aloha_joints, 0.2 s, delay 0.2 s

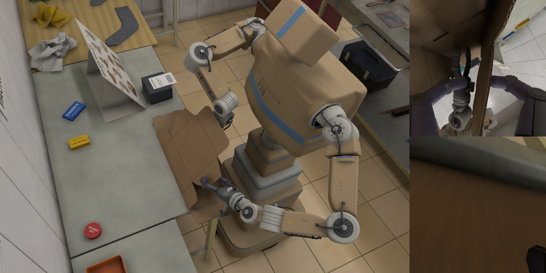R joints 96 -9 -116 103 -69 -39 99, 411 -6 17, 59 15 -79, -23 97 0, 70, tips 0 -44 145, 0 43 145. L joints 49 59 -67 105 -24 23 -69, 406 132 97, 22 -93 -31, 86 4 50, 29, tips 0 23 130, 0 -23 130. Torso joints 481. Base. Camera 728 680 1189, -28 -53 -80, -91 42 5
[0.852, 1.025, -1.170, 1.841, -0.426, 0.399, -1.196, 0.23, 0.000, 0.023, 0.130, 0.000, -0.023, 0.130, 1.674, -0.159, -2.021, 1.802, -1.198, -0.677, 1.736, 0.56, 0.000, -0.044, 0.145, 0.000, 0.043, 0.145, 0.481, 0.000, 0.000, 0.000]

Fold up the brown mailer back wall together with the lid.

[0.915, 0.987, -1.149, 1.785, -0.504, 0.427, -1.059, 0.25, 0.000, 0.024, 0.129, 0.000, -0.025, 0.130, 1.655, -0.158, -2.036, 1.779, -1.170, -0.676, 1.707, 0.55, 0.000, -0.041, 0.146, 0.000, 0.045, 0.147, 0.481, 0.000, 0.000, 0.000]
